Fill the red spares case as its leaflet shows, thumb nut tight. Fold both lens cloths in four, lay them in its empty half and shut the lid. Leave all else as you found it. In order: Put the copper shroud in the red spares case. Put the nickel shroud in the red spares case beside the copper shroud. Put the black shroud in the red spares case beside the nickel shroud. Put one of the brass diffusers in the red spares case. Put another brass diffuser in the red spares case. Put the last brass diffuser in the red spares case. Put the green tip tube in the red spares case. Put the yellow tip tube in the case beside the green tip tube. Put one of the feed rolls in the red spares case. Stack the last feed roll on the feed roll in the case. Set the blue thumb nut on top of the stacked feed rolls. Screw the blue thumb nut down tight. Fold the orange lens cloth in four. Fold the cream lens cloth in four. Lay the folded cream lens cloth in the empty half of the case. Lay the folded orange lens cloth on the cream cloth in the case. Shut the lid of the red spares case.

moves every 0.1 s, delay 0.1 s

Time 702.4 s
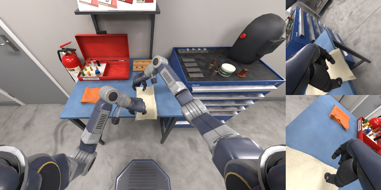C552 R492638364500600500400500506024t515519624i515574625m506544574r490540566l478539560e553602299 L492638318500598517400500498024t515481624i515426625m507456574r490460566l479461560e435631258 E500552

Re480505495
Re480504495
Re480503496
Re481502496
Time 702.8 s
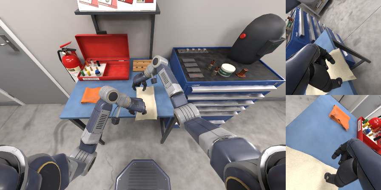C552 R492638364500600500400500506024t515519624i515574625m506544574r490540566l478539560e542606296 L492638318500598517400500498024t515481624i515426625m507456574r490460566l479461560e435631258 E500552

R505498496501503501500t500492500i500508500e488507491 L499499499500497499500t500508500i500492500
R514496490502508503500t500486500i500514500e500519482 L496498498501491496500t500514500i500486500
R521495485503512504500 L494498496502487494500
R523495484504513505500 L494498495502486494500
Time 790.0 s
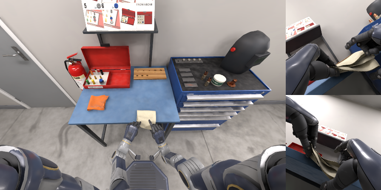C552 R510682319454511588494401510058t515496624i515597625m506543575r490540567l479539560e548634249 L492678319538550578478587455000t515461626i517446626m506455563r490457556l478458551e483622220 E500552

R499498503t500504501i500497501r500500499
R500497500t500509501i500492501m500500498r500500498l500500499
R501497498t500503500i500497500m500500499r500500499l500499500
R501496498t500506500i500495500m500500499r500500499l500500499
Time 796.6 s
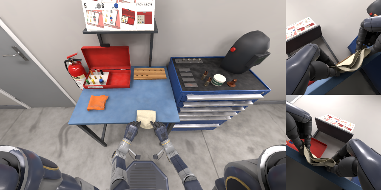C552 R514678321456534583484406530000t515539626i516553626m506545563r490543556l478542551e553632219 L492677320538549578479587456000t515461626i517446626m506455563r490457556l478458551e484622220 E500552

R500487503495500497500t501516495i503485494 L499490501
R500488502495500497500t501512497i502487496 L499490501502500500500
R500488502495500497500t501510497i502490497m500500501r500500501l500500501 L499489501
R500488501495500498500m500500502r500499502l500499502 L499489501501500499500
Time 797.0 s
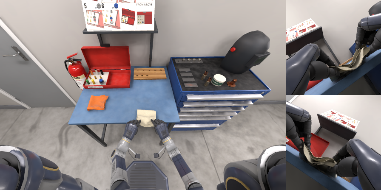C552 R515673322457541580480409536000t515540626i517554626m506545563r490543556l478542551e554630214 L492673321538548579479588457000t515461626i517446626m506455563r490457556l478458551e485621219 E500552

R500487502496500498500t501510497m500500503r500499503 L500488502
R499485506497500498500l501499502 L499485505499500500500
R498483508497500498500m500500502 L498483508498500501500e510494501
R498482509497500499500 L498482510498500501500e513492504
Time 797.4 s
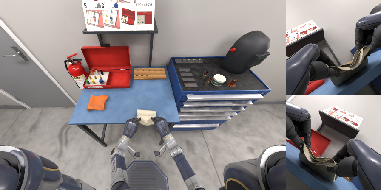C552 R514667324459548577477413543000t515539626i517553626m506545566r490542559l479540554e556629210 L492666323538548579479588456000t515461626i517446626m506455563r490457556l478458551e487619218 E500552

R499482509497501499500 L499482510497500501500e510494501
R498482509498500498500 L499482509497500502500
R498482508498500498500r500500501 L498482508498500502500
R498481508498500499500 L498482508498500501500
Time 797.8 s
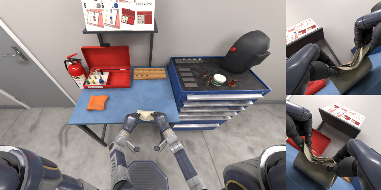C552 R514659328460553575475415546000t515539626i517553626m506545567r490542559l479540554e557628209 L491659327537553577477585453000t515461626i517446626m506455563r490457556l478458551e490616218 E500552

R498482509497500499500 L498482509497500501500e506495502
R498482509497500498500 L498482509497500501500
R499484508 L498485507498499501500
L499492503
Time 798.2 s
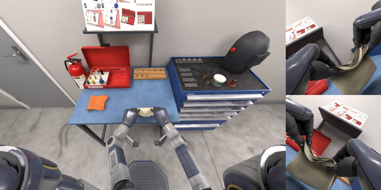C552 R513653332461556573473417550000t515539626i517553626m506545567r490542560l479540554e560629211 L491652331537556574476583450000t515461626i517446626m506455563r490457556l478458551e492615218 E500552

R499497500500500500500
hold
hold
hold
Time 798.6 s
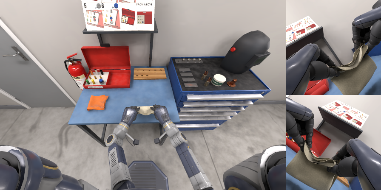C552 R513651333461557572473418550000t515539626i517553626m506545567r490542560l479540554e560629211 L491650332536557574476582449000t515461626i517446626m506455563r490457556l478458551e492615218 E500552

hold
hold
hold
hold
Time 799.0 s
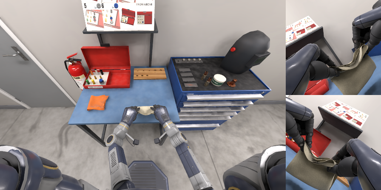C552 R513651333461557573473418550000t515539626i517553626m506545567r490542560l479540554e560629211 L491650332536557574476582449000t515461626i517446626m506455563r490457556l478458551e492615218 E500552

hold
hold
hold
hold
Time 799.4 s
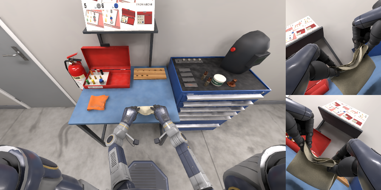C552 R513651333461557573473418550000t515539626i517553626m506545567r490542560l479540554e560629211 L491650332536557574476582449000t515461626i517446626m506455563r490457556l478458551e492615218 E500552

hold
hold
hold
R492495505499500499500 L492495506499501501500
